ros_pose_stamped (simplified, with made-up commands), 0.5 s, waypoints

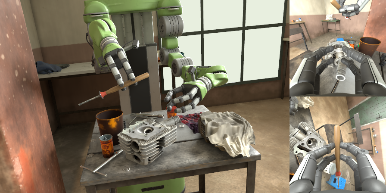R 698 -86 253, 76 25 -60, 65 -20 74, 7, tips 18 -12 146, 18 11 145, -18 11 146, -18 -12 145. L 637 59 143, 50 -84 -19, -86 -50 -7, 20, tips 19 18 147, 18 -18 146, -18 -18 147, -18 18 147. Base. Camera 1329 -97 398, -95 9 -29, 12 99 -9
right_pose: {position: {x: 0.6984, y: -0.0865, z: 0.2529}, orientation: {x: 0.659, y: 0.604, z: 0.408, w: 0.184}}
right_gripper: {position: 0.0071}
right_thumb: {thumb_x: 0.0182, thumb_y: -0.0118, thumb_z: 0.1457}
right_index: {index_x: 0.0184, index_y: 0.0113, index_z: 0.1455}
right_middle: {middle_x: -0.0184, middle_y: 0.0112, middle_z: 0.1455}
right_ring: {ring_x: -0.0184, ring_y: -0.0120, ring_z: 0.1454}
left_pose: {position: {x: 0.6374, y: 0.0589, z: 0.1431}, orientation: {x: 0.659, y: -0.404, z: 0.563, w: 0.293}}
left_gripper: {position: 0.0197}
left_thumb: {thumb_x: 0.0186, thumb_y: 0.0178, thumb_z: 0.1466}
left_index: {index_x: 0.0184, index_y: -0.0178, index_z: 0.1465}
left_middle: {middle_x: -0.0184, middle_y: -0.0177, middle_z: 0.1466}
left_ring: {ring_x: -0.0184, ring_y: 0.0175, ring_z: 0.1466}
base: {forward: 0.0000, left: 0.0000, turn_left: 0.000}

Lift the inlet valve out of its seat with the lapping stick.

right_pose: {position: {x: 0.6647, y: -0.0824, z: 0.2409}, orientation: {x: 0.356, y: 0.857, z: 0.301, w: 0.221}}
right_gripper: {position: 0.0000}
right_thumb: {thumb_x: 0.0180, thumb_y: 0.0124, thumb_z: 0.1326}
right_index: {index_x: 0.0184, index_y: -0.0248, index_z: 0.1224}
right_middle: {middle_x: -0.0194, middle_y: -0.0228, middle_z: 0.1245}
right_ring: {ring_x: -0.0194, ring_y: 0.0241, ring_z: 0.1224}
left_pose: {position: {x: 0.6386, y: 0.0688, z: 0.1831}, orientation: {x: 0.532, y: -0.579, z: 0.588, w: 0.190}}
left_gripper: {position: 0.0198}
left_thumb: {thumb_x: 0.0186, thumb_y: 0.0181, thumb_z: 0.1465}
left_index: {index_x: 0.0184, index_y: -0.0182, index_z: 0.1466}
left_middle: {middle_x: -0.0184, middle_y: -0.0180, middle_z: 0.1467}
left_ring: {ring_x: -0.0184, ring_y: 0.0179, ring_z: 0.1467}
base: {forward: -0.0001, left: -0.0005, turn_left: 0.000}
